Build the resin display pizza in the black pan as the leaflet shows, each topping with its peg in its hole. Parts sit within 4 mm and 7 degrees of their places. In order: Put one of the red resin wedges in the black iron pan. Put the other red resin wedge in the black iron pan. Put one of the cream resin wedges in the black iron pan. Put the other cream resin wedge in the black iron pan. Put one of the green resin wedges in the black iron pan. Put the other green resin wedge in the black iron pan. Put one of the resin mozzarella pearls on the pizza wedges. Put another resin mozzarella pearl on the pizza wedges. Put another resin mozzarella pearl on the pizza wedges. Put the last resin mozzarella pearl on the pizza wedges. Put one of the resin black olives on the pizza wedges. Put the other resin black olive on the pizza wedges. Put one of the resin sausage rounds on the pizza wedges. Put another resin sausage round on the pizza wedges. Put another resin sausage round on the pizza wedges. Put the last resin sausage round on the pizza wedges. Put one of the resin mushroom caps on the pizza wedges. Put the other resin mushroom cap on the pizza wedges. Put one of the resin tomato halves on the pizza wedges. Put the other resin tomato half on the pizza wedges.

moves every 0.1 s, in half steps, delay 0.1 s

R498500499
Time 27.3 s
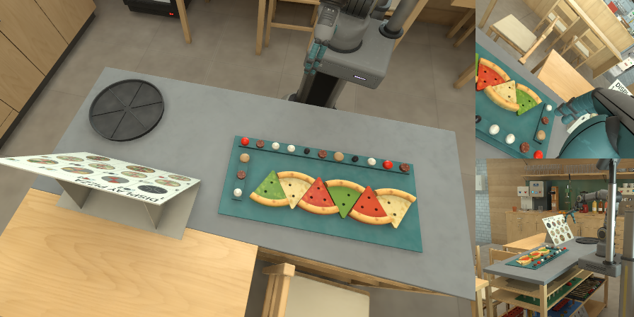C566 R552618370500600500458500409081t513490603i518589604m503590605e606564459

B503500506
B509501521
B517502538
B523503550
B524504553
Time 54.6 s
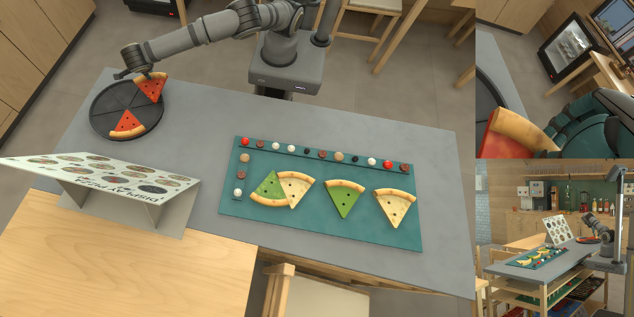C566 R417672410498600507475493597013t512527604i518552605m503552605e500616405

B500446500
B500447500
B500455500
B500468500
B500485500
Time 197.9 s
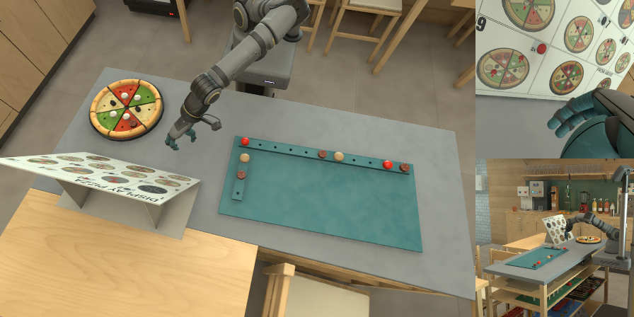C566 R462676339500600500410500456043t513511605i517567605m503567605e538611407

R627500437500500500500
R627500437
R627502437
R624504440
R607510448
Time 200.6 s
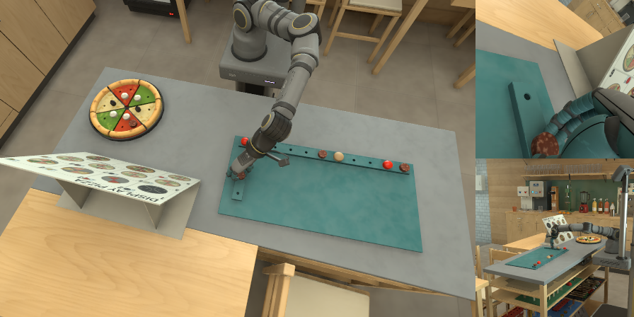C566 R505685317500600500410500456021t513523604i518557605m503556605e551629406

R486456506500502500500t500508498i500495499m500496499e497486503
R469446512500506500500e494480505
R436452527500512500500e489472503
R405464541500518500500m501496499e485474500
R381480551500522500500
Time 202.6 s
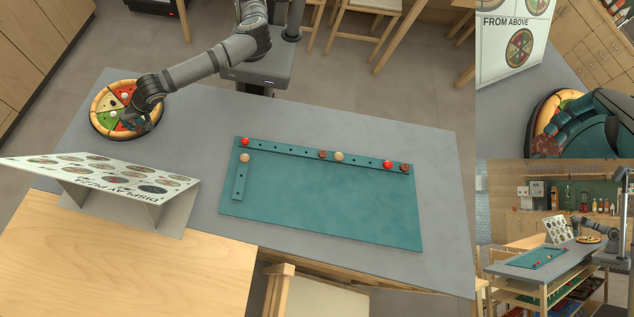C566 R417675356500600500401500512021t513522604i518556605m503556605e514623395

R393518546500520500500
R417524536499516502500t501511497i499493498m501495498
R452522522t501513497
R476512510
hold
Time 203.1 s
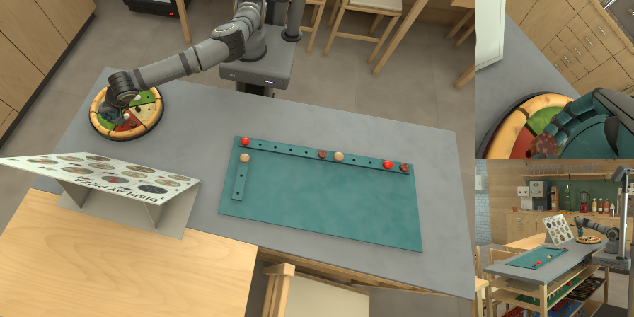C566 R399679364500600500403500524021t513523604i517556605m504555605e495628396

R498500501
hold
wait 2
R502512501
R502524501
R502530501
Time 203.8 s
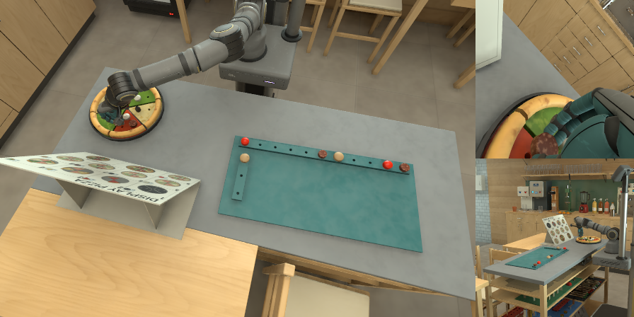C566 R399679364500600500403500524021t513523604i517556605m504556605e495629396

R500528500
R500524500
R500520500
hold
R500506500
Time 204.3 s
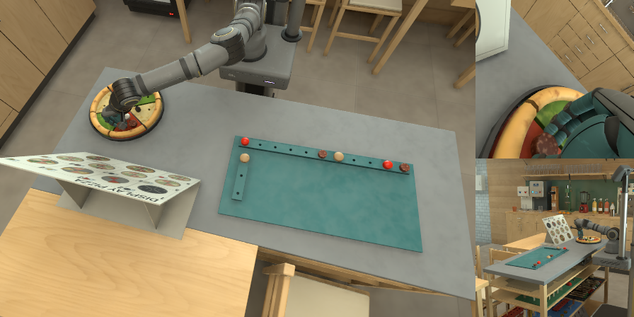C566 R399685364500600500403500524021t513523604i517556605m504556605e495631395

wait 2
R500500500t500506498i500496499m500497499
Rt500499500i500499500m500499500
R500498500i500501500m500501500
R500496500t500499500i500502500m500502500
R500490500t500499500i500503500m500503500
R500480500t500497500i500503500m500503500
R498464499t500492500i500509500m500509500e499492502
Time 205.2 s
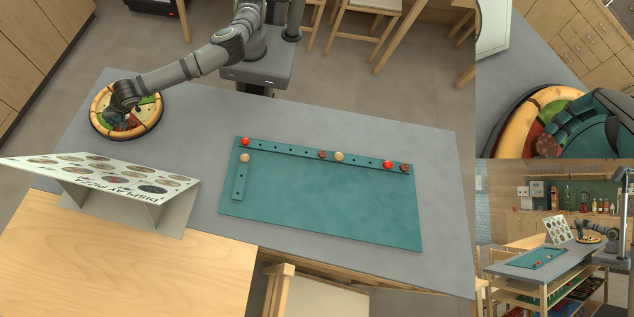C566 R399685364500600500403500524026t513520604i517559605m504558605e495630395

R502452499t500491500m500509500
R524452497
R550460494t500497500i500502500
R584474489
R611486484
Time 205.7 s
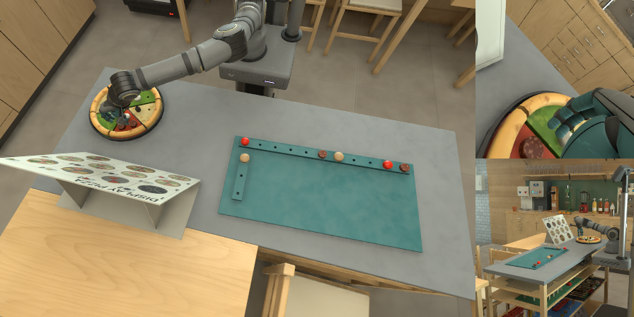C566 R402677363500600500403500524043t513512604i518567605m503567605e499627395

R628496483e615488498
R634498483
R637500481
R639500482
R639500482
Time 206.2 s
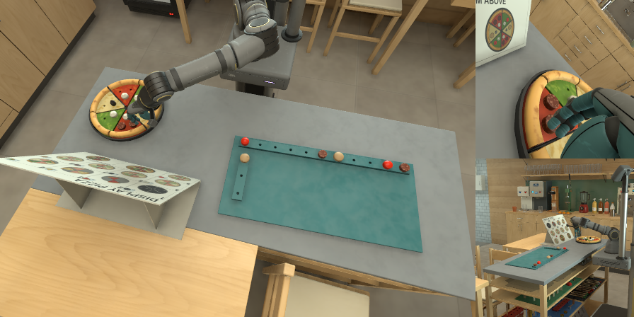C566 R430675359499600499403500523043t513512605i518567605m503567605e526623396

R639500482
R637498481
R637500481e586512540
R637500481e581514542
R637500481e573516542
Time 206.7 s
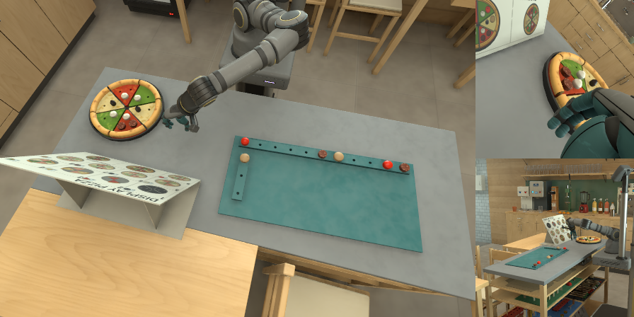C566 R456675355499600499403500524043t513512605i518567605m503567605e542623402

R636500483e566514544
R634500483e558514544
R635500481e550514542
R637500481e545512540
R637500481e538514534
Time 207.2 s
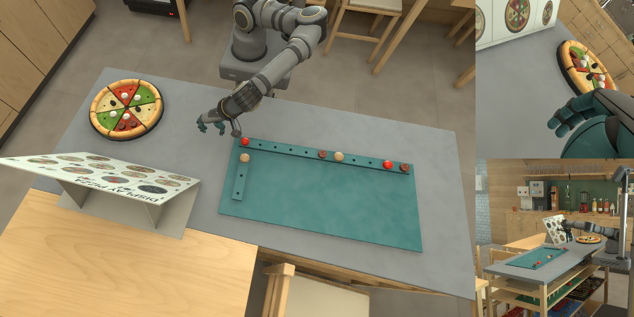C566 R484676351499600500403499524043t513512605i518567605m503567605e557627411

R636500483e534516533
R635500481501500498500
R635500481
R635500481
R634500483
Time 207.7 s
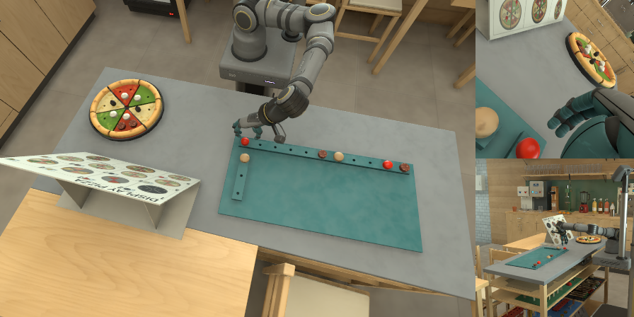C566 R513676347499600500403499524043t513512605i518567605m503567605e564630418

R634500483
R630498483
R613498485e492516483
R591500487
R555500491
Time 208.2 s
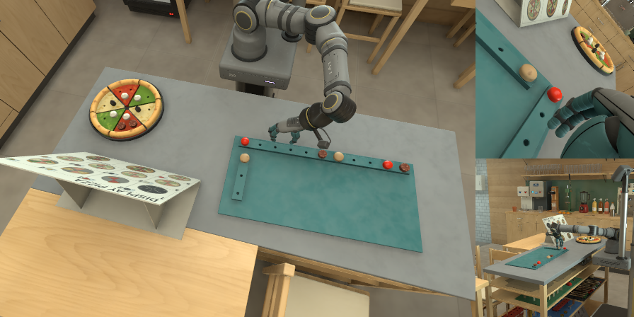C566 R540675343499600500403499524043t513512605i518567605m503567605e564632418

hold
hold
hold
hold
hold
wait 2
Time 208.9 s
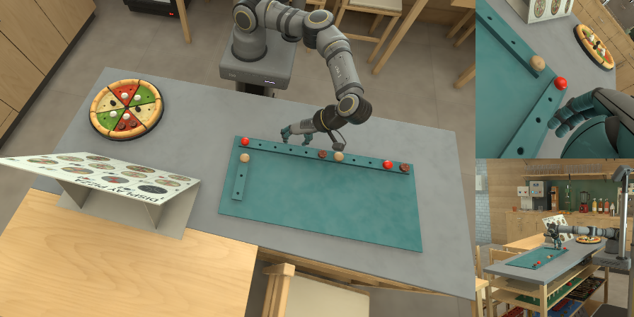C566 R548676342500600500403500524043t513512605i518567605m503567605e563633416

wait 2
B500504500
B500516500
R500500500 B500532500
B500544500
B500548500
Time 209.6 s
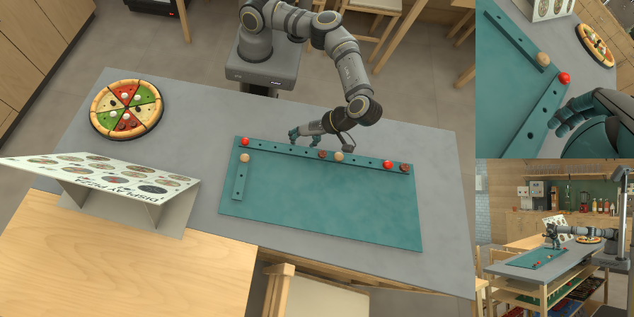C566 R559676339500600500403500524043t513512605i518567605m503567605e575633413

B500543500
B500530500
B500513500
hold
hold
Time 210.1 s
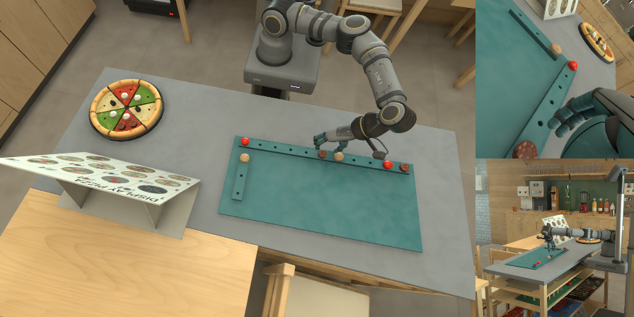C566 R571676336500600500403500524043t513512605i518567605m503567605e588633410

hold
hold
hold
hold
R498518499t500506500i500495500m500495500
R498538499
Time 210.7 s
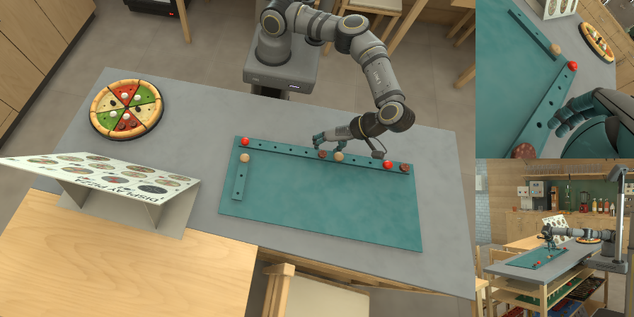C566 R572676336500600500403500524043t513512605i518567605m503567605e587633410

R498548499i500495500m500495500
R498546499t500505500i500495500m500495500
R498532499t500504500i500496500m500495500
R500522500t500504500i500496500m500495500
R499512502t500504500i500496500m500495500
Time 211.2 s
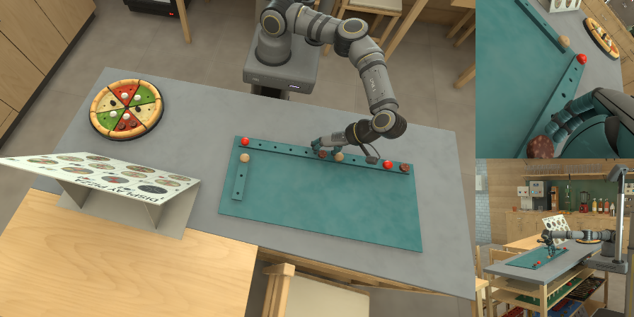C566 R572684336500600500403500524028t513519605i517559605m504559605e588636410

Rt500504500i500496500m500495500
Rt500502500i500496500m500495500
R498500499t500503499i500499499m500499499
Rt500508498i500497499m500499499
Rt501514496i500494498m500497498
R498494499i500493498
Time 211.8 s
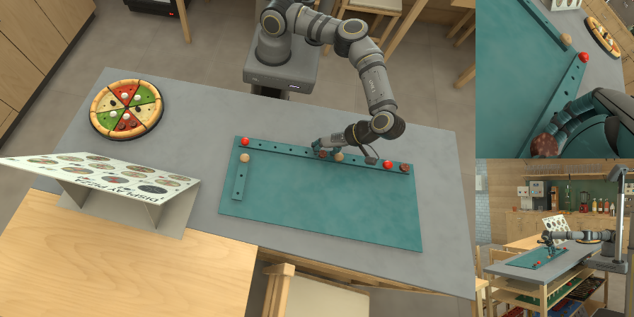C566 R572685336500600500403500524022t513522604i518557605m503556605e588637410

R498480499i500492498m500495498
R491464502
R479450507
R453448518501496498500
R420458531500494500500e521472542
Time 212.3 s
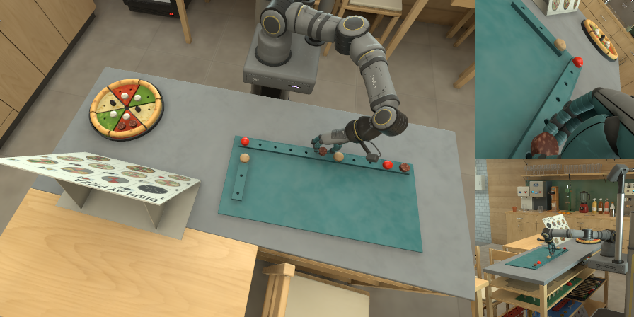C566 R570679336500600500403500524021t513523604i518556605m503556605e588635410

R390472543500490500500t500510498i499494499m500496499e525474549
R373486551500490500500t500509498e522478546
R366494553500488500500t501510498
R364498554501488502500t501512497i500493498
R364500554501488502500i500492498
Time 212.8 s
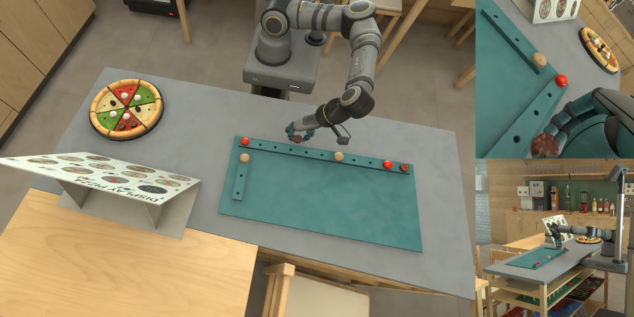C566 R547675345501600500401501517021t513522604i518556605m503556605e592629419

R364500554501488502500
R364500552499488502500e491472504
R366500553499488502500e485472494
R364498552499490502500e477470485
R364498552499490502500e469462478
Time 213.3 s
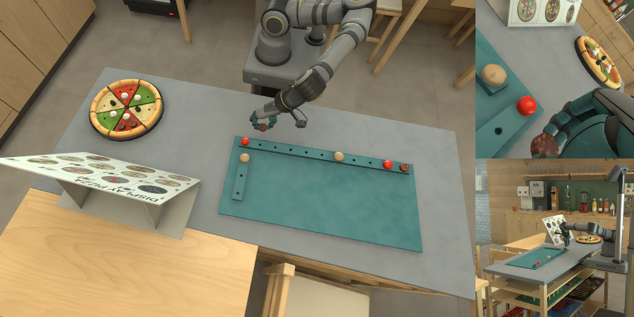C566 R517675358501600500400501507021t513523604i518556605m503556605e590621421

R364500554499490502500e458458471
R364500554499488502500e449454467
R364500552499488502500
R364500552499488502500
R364500552499488502500
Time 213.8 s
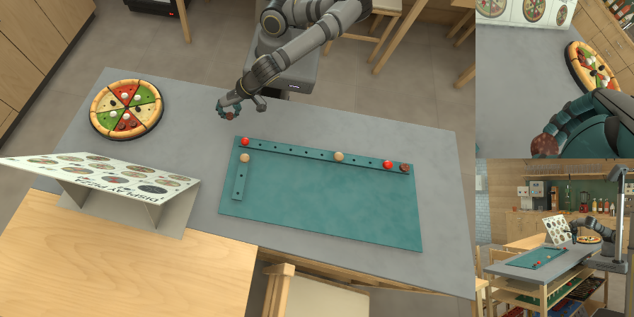C566 R490675369501600500400501499021t513523604i518556605m503556605e579611414

R362498552499488502500
R362498554499488502500
R362498552499488502500
R364498552499490502500
R364498552499490502500
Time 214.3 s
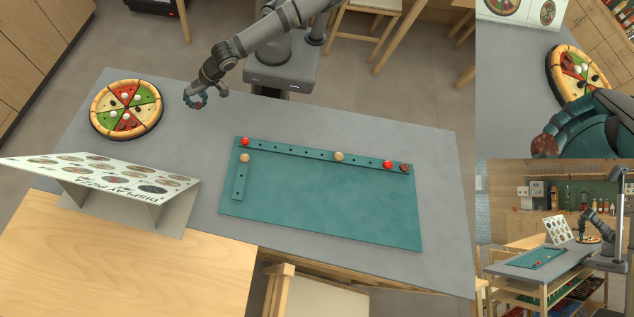C566 R462675380501600500400501491021t513523604i518556605m503556605e555598410

R362496552499488502500
R362496552499488502500
R362496552499488502500
R362496552498488501500e373500522
R362496552498488501500
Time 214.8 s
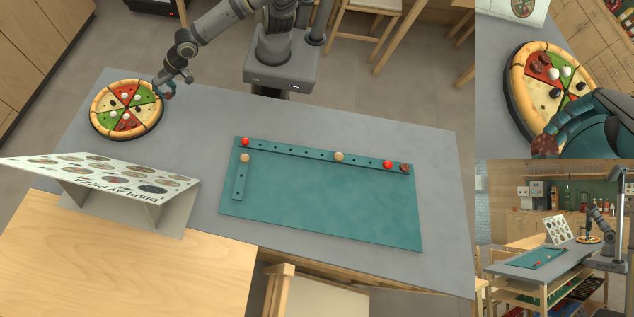C566 R437675390501600501401501483021t513523604i518556605m503556605e533593412

R362496552498488501500
R364498552498488501500
R366502553498490501500
R378510548498490501500
R402522538499492502500
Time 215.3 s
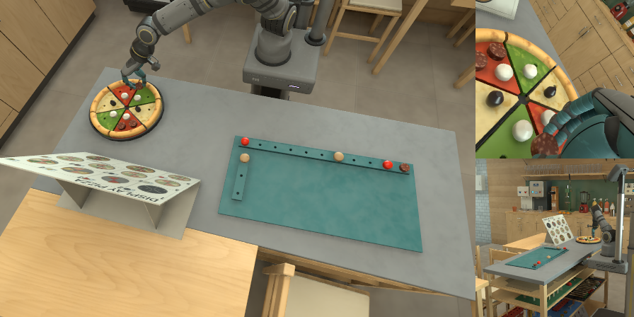C566 R410675401501600501403501475021t513523604i518556605m503556605e509598416

R432524526499494502500
R463518512
hold
Rt501508498i499495499m501497499
R498500499
